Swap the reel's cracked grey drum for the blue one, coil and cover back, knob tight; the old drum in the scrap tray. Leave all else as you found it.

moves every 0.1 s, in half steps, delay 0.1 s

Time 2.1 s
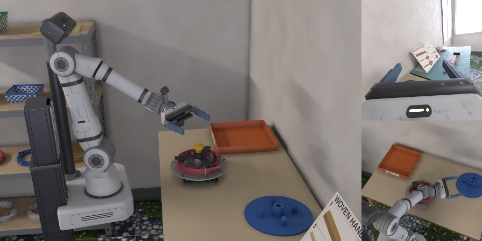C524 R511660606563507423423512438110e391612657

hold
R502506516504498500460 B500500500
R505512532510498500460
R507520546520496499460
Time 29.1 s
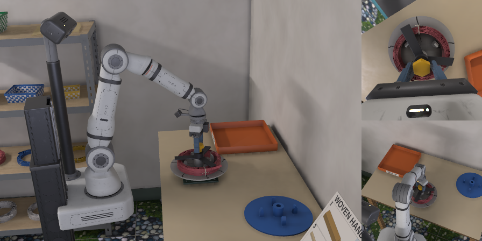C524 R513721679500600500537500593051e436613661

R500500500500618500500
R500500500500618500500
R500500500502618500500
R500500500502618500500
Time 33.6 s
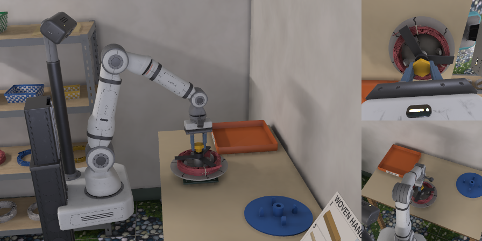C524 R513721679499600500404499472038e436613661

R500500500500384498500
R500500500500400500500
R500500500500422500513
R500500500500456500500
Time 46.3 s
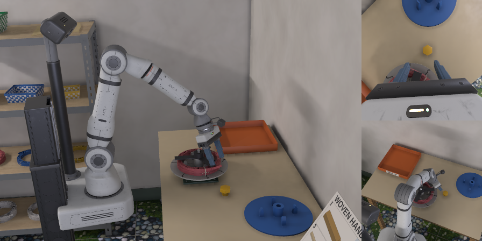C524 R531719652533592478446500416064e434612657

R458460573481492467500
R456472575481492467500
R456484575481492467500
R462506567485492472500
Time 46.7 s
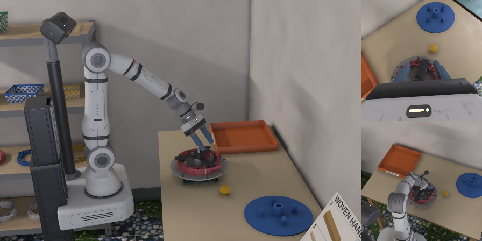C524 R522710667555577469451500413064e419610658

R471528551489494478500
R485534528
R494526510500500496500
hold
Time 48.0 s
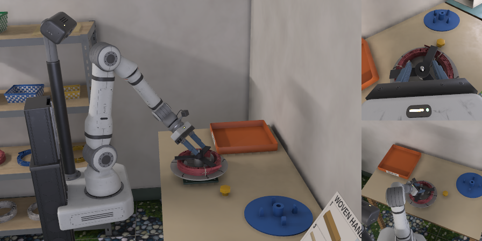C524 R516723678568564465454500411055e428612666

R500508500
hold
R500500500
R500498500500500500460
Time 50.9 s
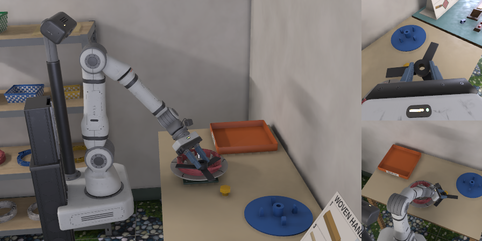C524 R517715628555564447431500428039e418610656

R501556394498522500500
R501568402498520500500
R502578414500520500500
R500584438500516500500
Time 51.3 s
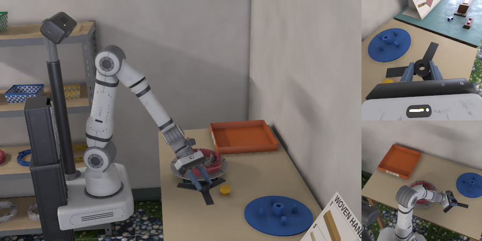C524 R517727607547564440421500438039e434612652

R501582464500510500500
R500560486
R500534496
hold
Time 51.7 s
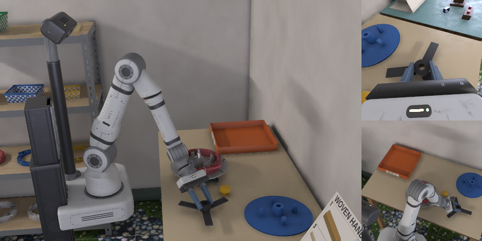C524 R517741600543564437418500443039e452618647

R500504500
hold
hold
R500508500
R500518500
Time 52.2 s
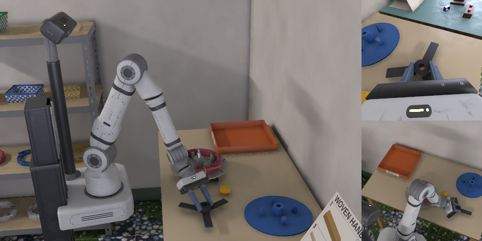C524 R517742600543565437418500443039e454619646

R500526500
R500528502
R498522502
R500514500
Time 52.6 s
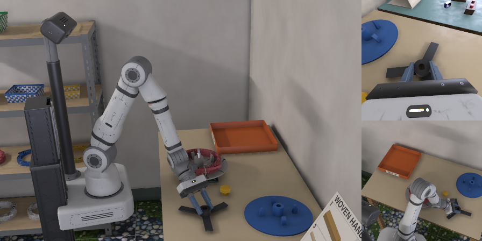C524 R517746600543564437418500443039e459622645

hold
R500504500
hold
hold
R500500500
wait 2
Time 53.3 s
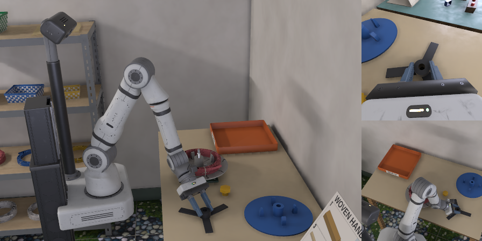C524 R517748600543564437417500444039e461623645

hold
R500500500500500500516
hold
hold
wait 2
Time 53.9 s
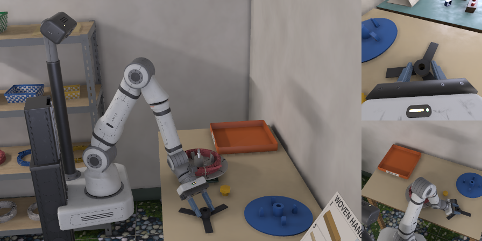C524 R517748600543564437418500443054e461623645

hold
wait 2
R500484500
R500466502
R500438514500498500500
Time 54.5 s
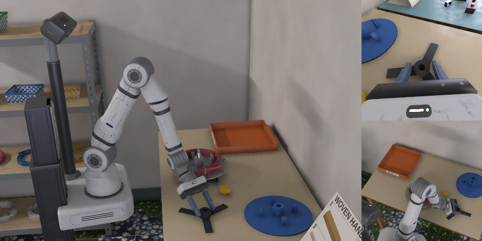C524 R517746600543564437418500443055e460622645

R501418530500494500500
R504414556500488498500
R504424580500482498496
R507438598498480500500
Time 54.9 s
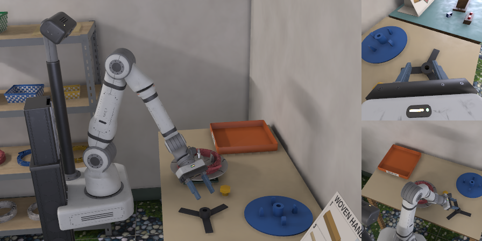C524 R518730608547564439421500439055e443615650

R507446604498480500500
R509454608498478498500
R509460610500478498500
R509464614500478500500
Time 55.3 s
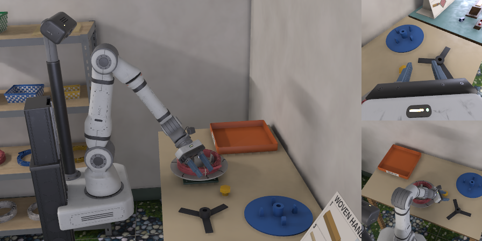C524 R519720630556563446431500428051e428611656

R509468614500478500500
R509474616500478498500
R507478616500478498500
R509482618500478498500
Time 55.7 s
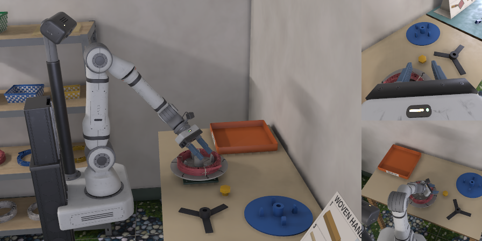C524 R521714653564562455443500418051e422610658

R509486620500478498500
R509494620498478498500
R509500620500478498500
R507516616500478500500
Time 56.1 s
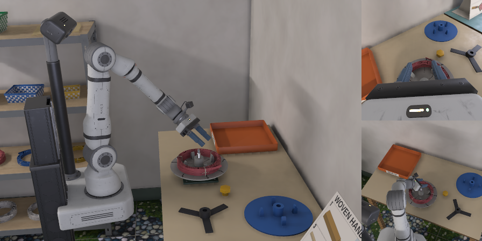C524 R522711678571561465456500410051e423611661

R507532608500480500500
R506552578500486498500
R503564544
R502552516500496500500
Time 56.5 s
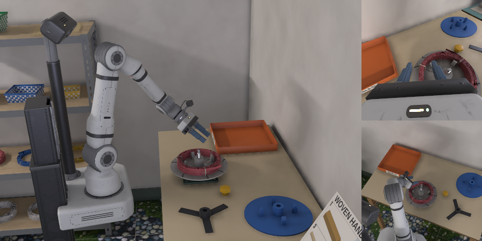C524 R523719697575560473466500406051e431613671

R500530506
R500512500
hold
hold
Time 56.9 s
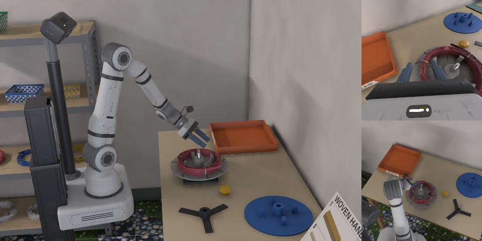C524 R524724698575560474468500405051e436615676

hold
R500512498
R500526498500500500491
R500542498
R500550500
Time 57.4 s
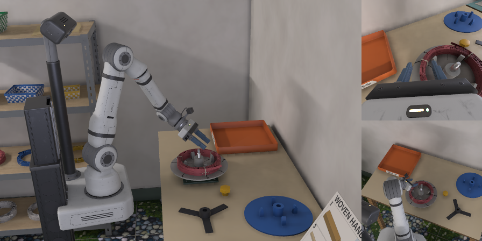C524 R524727698575560474468500405051e438616677

R500540500
R500522500
hold
R500502500
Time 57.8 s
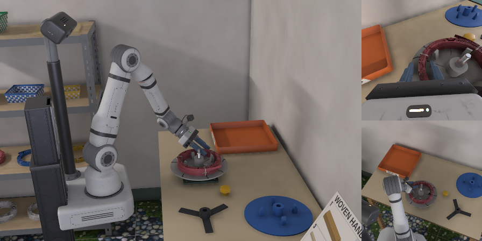C524 R524735698575560474468500405042e444619682

hold
R500500500500500500460
R498500500500500500460
R500500500500500500460
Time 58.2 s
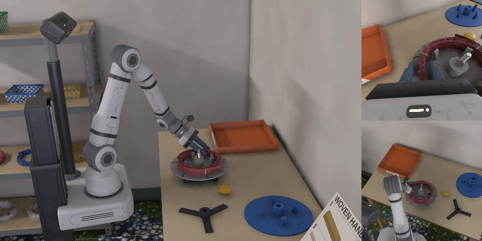C524 R524735698575560474468500405042e444619682

R500500500500500500465
hold
hold
hold
hold
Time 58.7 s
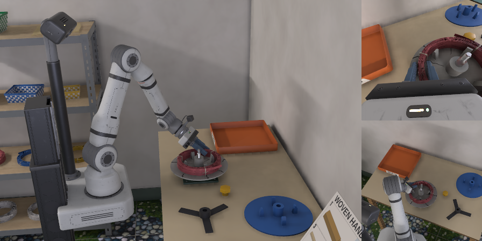C524 R524735698575560474467500405026e444619682

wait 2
R500484500
R500466500
R500442498
R502426498
R514412500
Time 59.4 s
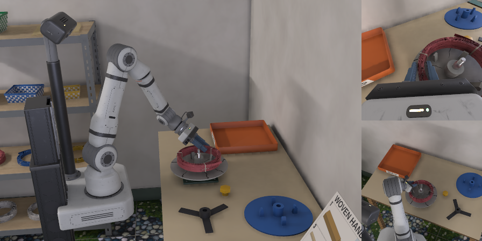C524 R524729698575560474467500405026e439616678

R530410501
R560426500
R586450502500498500500
R604478501
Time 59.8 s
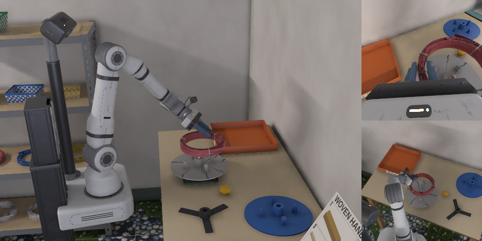C524 R530712698575561474467500405026e432613670

R608498501498498498500
R606516501498496498500
R604530503
R602540501
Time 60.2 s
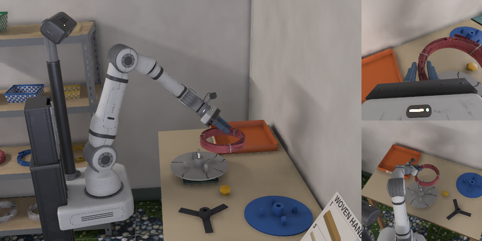C524 R551710698576561475469500405026e444617674

R600546501500498498500
R596554501
R590560502500498500500
R584568504500496500500
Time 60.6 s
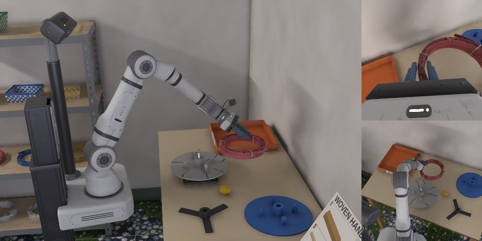C524 R572719698576560477471500404026e462626679

R574576504
R552578503
R530574501
R510552502
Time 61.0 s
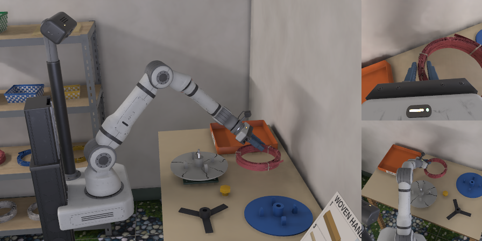C524 R587734698577560478472500404026e477638683

R502528500
hold
R498502500498500500500
hold
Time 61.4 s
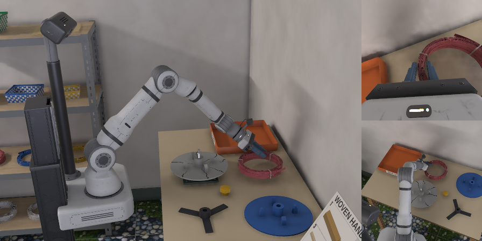C524 R589741698577560478472501404026e481642685

hold
R500506498502502500500
R502516498504504498500
R502524498
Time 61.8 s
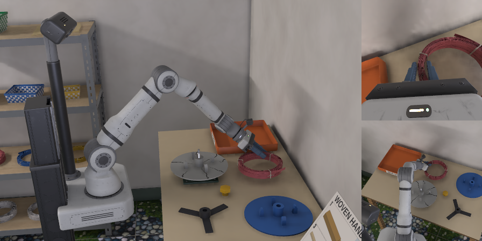C524 R589742698577560478472501404026e481643685

R500526500
R498520500500500500500
R498512500
R500506500502500500500
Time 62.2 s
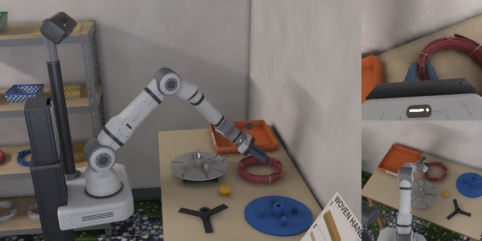C524 R589747698577560477470502404026e483645686

hold
hold
hold
R500500500502500498516
hold
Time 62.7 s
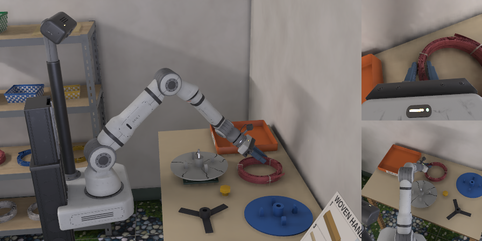C524 R589748698577560477470501404026e484646686

hold
hold
hold
hold
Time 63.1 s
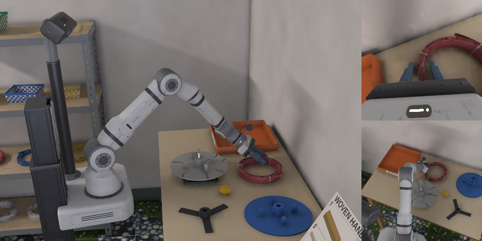C524 R589748698577560478471502404042e484646686

R500498500
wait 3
R500484500
R500464500
R496434498
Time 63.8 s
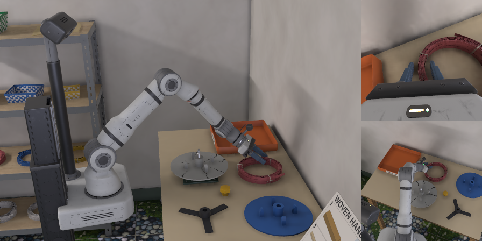C524 R589747698577560478470502404042e483645686

R488414496500502500500
R464408489500504500500
R437416482500506502521
R417430476500508502500
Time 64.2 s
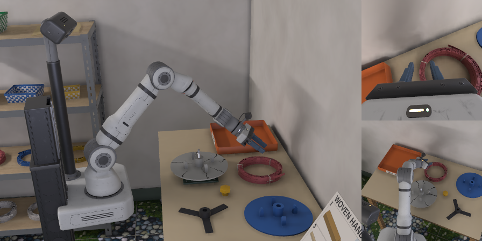C524 R586731697577560477469503405042e475636682

R409440475498510500500
R403450473498512500500
R399456471498512502500
R397464469500510502500
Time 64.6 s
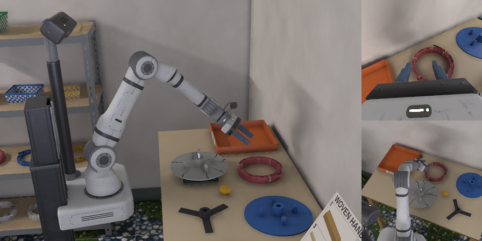C524 R568718692575560472463502407060e459624678

R395470469500510502500
R393476469498510502500
R391480469498510502500
R391490469498510500500
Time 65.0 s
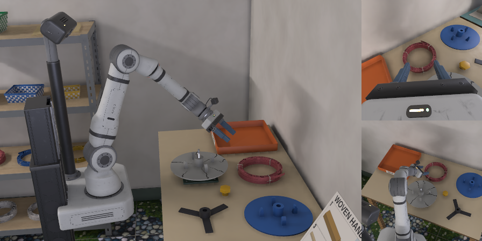C524 R547711686573560467457501410063e442616671

R391500469500512500500
R395518471500510502500
R405536473498510502500
R435556480
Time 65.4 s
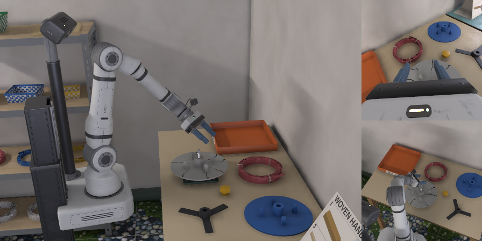C524 R525711680570560462451501413063e427612665

R466564491
R488552496500502502500
R496530500
R500512500
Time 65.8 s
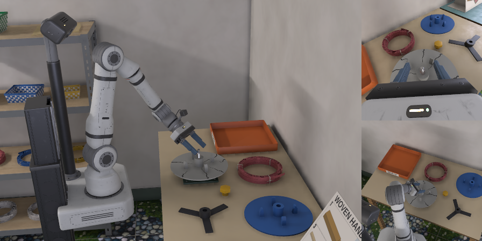C524 R516722677569560459449500414063e430612668

hold
R500500500
hold
R500502500
R500512500
